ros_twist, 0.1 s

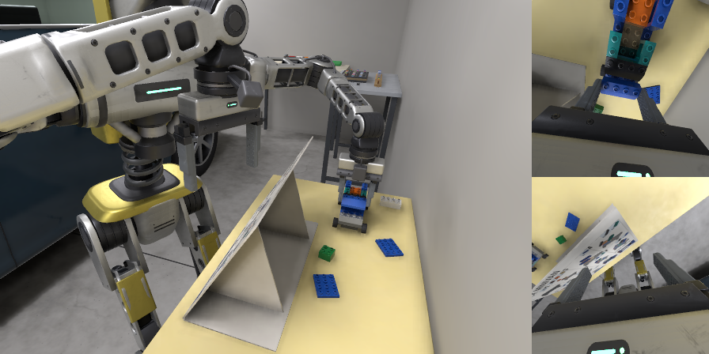R 340 -35 321, 0 0 -100, 0 -100 0, 110. L 357 391 101, 0 0 -100, 90 44 0, 62. Base. Camera 690 -303 532, -62 64 -45, 71 70 3

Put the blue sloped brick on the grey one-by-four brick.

right_twist: {linear: {x: 0.000, y: 0.000, z: 0.000}, angular: {x: 0.00, y: 0.00, z: 0.00}}
right_gripper: {position: 0.110}
left_twist: {linear: {x: -0.001, y: 0.002, z: -0.064}, angular: {x: 0.00, y: 0.00, z: 0.00}}
left_gripper: {position: 0.050}
cmd_vel: {linear: {x: 0.000, y: 0.000}, angular: {z: 0.00}}
